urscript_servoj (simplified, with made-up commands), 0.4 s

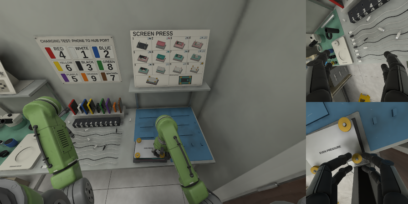R joints -27 -33 82 69 75 -165 -154, 388 -39 90, 0 0 -100, -24 -97 0, 23, tips 18 -20 147, 18 20 147, -18 20 146, -18 -20 146. L joints 33 -28 94 65 115 131 163, 417 505 223, 19 47 -86, -26 -82 -50, 126, tips 18 74 147, 18 -74 146, -18 -74 146, -18 74 147. Torso joints 669. Base. Camera 115 4 722, 74 3 -67, 4 -100 0
right: servoj([-0.4751, -0.5726, 1.4261, 1.2087, 1.3101, -2.8737, -2.6855])
right: rq_move(208)
right: set_thumb([0.018, -0.020, 0.147])
right: set_index([0.018, 0.020, 0.147])
right: set_middle([-0.018, 0.020, 0.146])
right: set_ring([-0.018, -0.020, 0.146])
left: servoj([0.5829, -0.4963, 1.6432, 1.1300, 2.0157, 2.2825, 2.8457])
left: rq_move(0)
left: set_thumb([0.018, 0.074, 0.147])
left: set_index([0.018, -0.074, 0.146])
left: set_middle([-0.018, -0.074, 0.146])
left: set_ring([-0.018, 0.074, 0.147])
set_torso([0.669])
set_base([0.000, 0.000, 0.0000])

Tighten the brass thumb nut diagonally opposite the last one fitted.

right: servoj([-0.4800, -0.5391, 1.3195, 1.2778, 1.2673, -2.8333, -2.7198])
right: rq_move(207)
right: set_middle([-0.018, 0.020, 0.147])
right: set_ring([-0.018, -0.020, 0.147])
left: set_middle([-0.018, -0.074, 0.147])
set_base([0.000, 0.000, 0.0002])
